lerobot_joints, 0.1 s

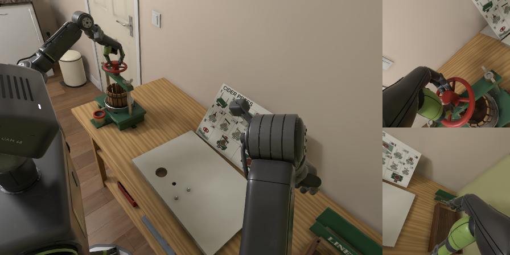R joints 126 45 -81 91 -91 98 -134, 487 -219 463, 0 0 -100, 100 0 0, 96, tips 15 -12 123, 21 106 124, 4 106 125, -13 107 122, -28 104 102. L joints 93 100 -61 78 89 -84 -12, 331 668 316, 0 1 -100, -98 -20 0, 23, tips 15 -27 124, 24 -65 126, 6 -66 126, -10 -43 56, -22 -42 51. Torso joints 398. Base. Camera 172 -366 856, 39 63 -67, 90 -42 12
{"right_j1.pos": 125.5, "right_j2.pos": 45.1, "right_j3.pos": -81.2, "right_j4.pos": 90.9, "right_j5.pos": -90.9, "right_j6.pos": 97.7, "right_j7.pos": -134.2, "right_grip.pos": 100, "right_thumb_x.pos": 15.0, "right_thumb_y.pos": -12.0, "right_thumb_z.pos": 123.1, "right_index_x.pos": 21.1, "right_index_y.pos": 105.6, "right_index_z.pos": 124.2, "right_middle_x.pos": 4.0, "right_middle_y.pos": 106.3, "right_middle_z.pos": 125.3, "right_ring_x.pos": -12.5, "right_ring_y.pos": 106.7, "right_ring_z.pos": 121.6, "right_little_x.pos": -28.1, "right_little_y.pos": 104.4, "right_little_z.pos": 102.2, "left_j1.pos": 92.9, "left_j2.pos": 99.8, "left_j3.pos": -60.9, "left_j4.pos": 77.7, "left_j5.pos": 89.2, "left_j6.pos": -84.3, "left_j7.pos": -11.9, "left_grip.pos": 24, "left_thumb_x.pos": 15.0, "left_thumb_y.pos": -27.3, "left_thumb_z.pos": 124.0, "left_index_x.pos": 24.0, "left_index_y.pos": -65.0, "left_index_z.pos": 125.5, "left_middle_x.pos": 6.2, "left_middle_y.pos": -65.7, "left_middle_z.pos": 125.5, "left_ring_x.pos": -10.3, "left_ring_y.pos": -43.3, "left_ring_z.pos": 56.0, "left_little_x.pos": -22.0, "left_little_y.pos": -41.7, "left_little_z.pos": 51.0, "t1.pos": 398.1, "forward.pos": 0.0, "left.pos": 0.0, "turn_left.pos": 0.0}

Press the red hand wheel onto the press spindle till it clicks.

{"right_j1.pos": 125.5, "right_j2.pos": 45.1, "right_j3.pos": -81.2, "right_j4.pos": 90.9, "right_j5.pos": -90.9, "right_j6.pos": 97.7, "right_j7.pos": -134.3, "right_grip.pos": 100, "right_thumb_x.pos": 14.9, "right_thumb_y.pos": -12.0, "right_thumb_z.pos": 123.1, "right_index_x.pos": 21.1, "right_index_y.pos": 105.6, "right_index_z.pos": 124.3, "right_middle_x.pos": 3.9, "right_middle_y.pos": 106.3, "right_middle_z.pos": 125.3, "right_ring_x.pos": -12.6, "right_ring_y.pos": 106.7, "right_ring_z.pos": 121.6, "right_little_x.pos": -28.2, "right_little_y.pos": 104.3, "right_little_z.pos": 102.2, "left_j1.pos": 92.5, "left_j2.pos": 100.5, "left_j3.pos": -61.8, "left_j4.pos": 78.4, "left_j5.pos": 89.8, "left_j6.pos": -83.1, "left_j7.pos": -11.7, "left_grip.pos": 9, "left_thumb_x.pos": 18.0, "left_thumb_y.pos": -54.1, "left_thumb_z.pos": 114.1, "left_index_x.pos": 21.6, "left_index_y.pos": -50.2, "left_index_z.pos": 120.5, "left_middle_x.pos": 5.8, "left_middle_y.pos": -53.1, "left_middle_z.pos": 120.3, "left_ring_x.pos": -10.8, "left_ring_y.pos": -43.7, "left_ring_z.pos": 55.5, "left_little_x.pos": -21.5, "left_little_y.pos": -41.5, "left_little_z.pos": 51.2, "t1.pos": 398.2, "forward.pos": 0.1, "left.pos": 0.1, "turn_left.pos": 0.0}
